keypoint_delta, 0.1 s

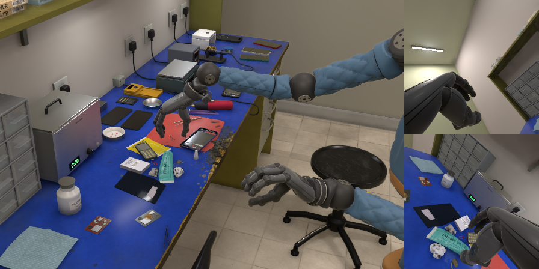R -67 724 1325, 0 100 0, -100 0 0, 51, tips 17 13 124, 27 81 125, 6 81 125, -16 81 121. L 133 626 873, -90 35 -26, 34 94 10, 34, tips 17 -22 124, 26 -72 125, 6 -72 124, -15 -73 121. Camera 1616, 2 48 88, 100 -3 0

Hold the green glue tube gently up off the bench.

R500519499496500500505500500t500500500i500499499m500500500r500500500 L500519500501505501498496500t500500500i500500500m500500500r499499500
